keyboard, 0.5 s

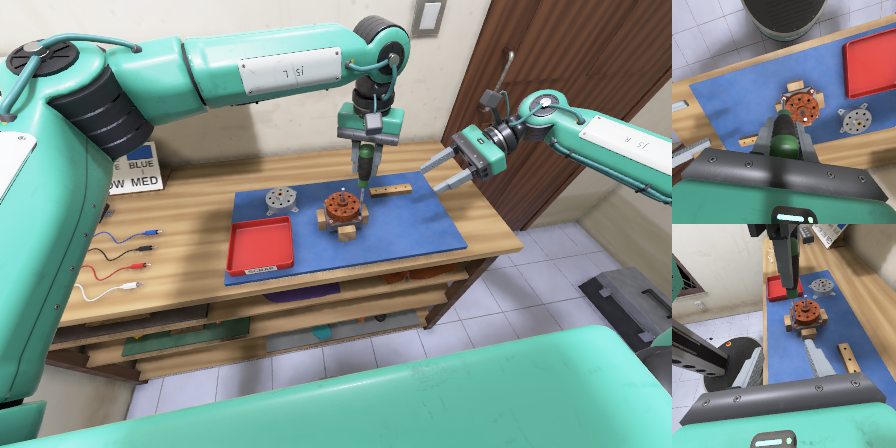R 209 346 418, -80 58 -14, -18 -1 98, 60. L 61 322 423, 0 100 -1, -96 0 27, 29. Base. Head -10 50. Camera 548, 0 77 64, 100 0 0

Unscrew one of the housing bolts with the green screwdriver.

L> f8 q35 x29
